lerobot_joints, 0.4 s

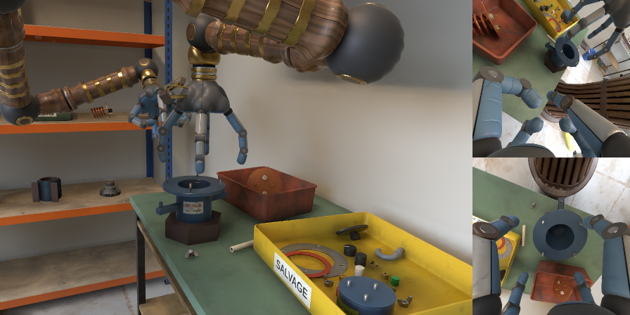R joints 30 74 -94 128 75 -97 42, 461 -6 204, 0 -1 -100, 56 83 -1, 167, tips 0 -95 180, 92 0 180, 0 92 180, -92 0 180. L joints 87 47 -81 113 101 -99 111, 499 291 219, -11 -76 -65, -10 -64 76, 14, tips 0 0 178, 34 0 132, 0 -34 132, -34 0 132. Torso joints 397. Base. Camera 16 -762 401, 57 79 -22, 82 -58 4
{"right_j1.pos": 29.8, "right_j2.pos": 74.1, "right_j3.pos": -93.7, "right_j4.pos": 128.1, "right_j5.pos": 74.9, "right_j6.pos": -97.3, "right_j7.pos": 41.9, "right_grip.pos": 86, "right_thumb_x.pos": 0.0, "right_thumb_y.pos": -94.6, "right_thumb_z.pos": 179.8, "right_index_x.pos": 92.2, "right_index_y.pos": 0.1, "right_index_z.pos": 179.7, "right_middle_x.pos": 0.1, "right_middle_y.pos": 92.3, "right_middle_z.pos": 179.6, "right_ring_x.pos": -92.1, "right_ring_y.pos": 0.0, "right_ring_z.pos": 179.6, "left_j1.pos": 87.2, "left_j2.pos": 46.8, "left_j3.pos": -80.8, "left_j4.pos": 113.3, "left_j5.pos": 101.1, "left_j6.pos": -99.4, "left_j7.pos": 110.6, "left_grip.pos": 7, "left_thumb_x.pos": 0.0, "left_thumb_y.pos": 0.0, "left_thumb_z.pos": 178.5, "left_index_x.pos": 34.1, "left_index_y.pos": -0.2, "left_index_z.pos": 132.3, "left_middle_x.pos": 0.0, "left_middle_y.pos": -34.1, "left_middle_z.pos": 131.8, "left_ring_x.pos": -34.0, "left_ring_y.pos": -0.1, "left_ring_z.pos": 132.3, "t1.pos": 396.6, "forward.pos": 0.0, "left.pos": 0.0, "turn_left.pos": 0.0}

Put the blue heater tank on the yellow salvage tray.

{"right_j1.pos": 26.9, "right_j2.pos": 74.2, "right_j3.pos": -93.8, "right_j4.pos": 128.0, "right_j5.pos": 74.7, "right_j6.pos": -96.8, "right_j7.pos": 47.2, "right_grip.pos": 87, "right_thumb_x.pos": 0.0, "right_thumb_y.pos": -95.4, "right_thumb_z.pos": 178.9, "right_index_x.pos": 95.8, "right_index_y.pos": 0.0, "right_index_z.pos": 178.9, "right_middle_x.pos": 0.0, "right_middle_y.pos": 95.6, "right_middle_z.pos": 178.8, "right_ring_x.pos": -94.8, "right_ring_y.pos": 0.0, "right_ring_z.pos": 178.7, "left_j1.pos": 87.3, "left_j2.pos": 46.7, "left_j3.pos": -80.9, "left_j4.pos": 113.3, "left_j5.pos": 101.0, "left_j6.pos": -99.4, "left_j7.pos": 110.7, "left_grip.pos": 7, "left_thumb_x.pos": 0.0, "left_thumb_y.pos": -0.8, "left_thumb_z.pos": 178.4, "left_index_x.pos": 34.2, "left_index_y.pos": -0.2, "left_index_z.pos": 132.3, "left_middle_x.pos": 0.1, "left_middle_y.pos": -34.0, "left_middle_z.pos": 131.6, "left_ring_x.pos": -33.9, "left_ring_y.pos": -0.3, "left_ring_z.pos": 132.6, "t1.pos": 397.1, "forward.pos": 0.0, "left.pos": 0.0, "turn_left.pos": 0.0}
